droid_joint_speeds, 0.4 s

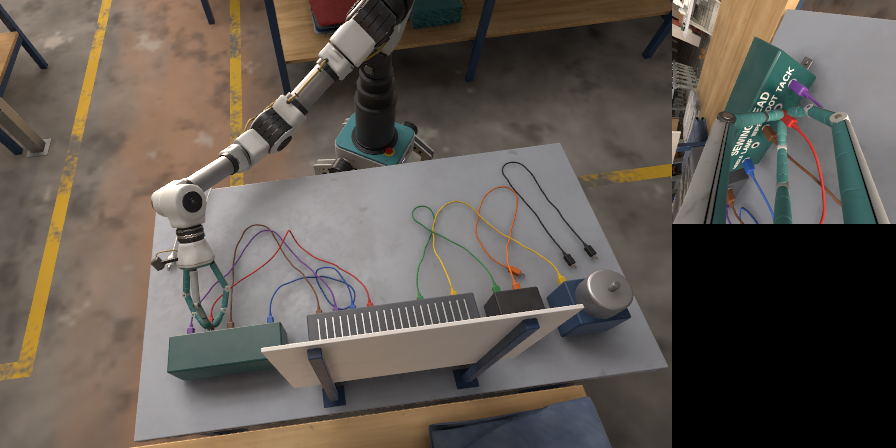R joints -28 49 110 55 -124 71 -42, 60 -1034 59, 45 -62 -65, -38 52 -76, 8, tips 0 -7 197, 11 5 199, -11 2 199. Torso joints 220. Base. Camera 506 -1121 1039, -27 40 -87, 88 47 -6

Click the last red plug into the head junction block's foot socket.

[-0.01, 0.07, -0.02, -0.10, -0.02, -0.03, 0.01, 0.93, 0.000, 0.000, 0.000, 0.000, 0.000, 0.000, 0.000, 0.000, 0.000, 0.000, 0.000, 0.000, 0.000]
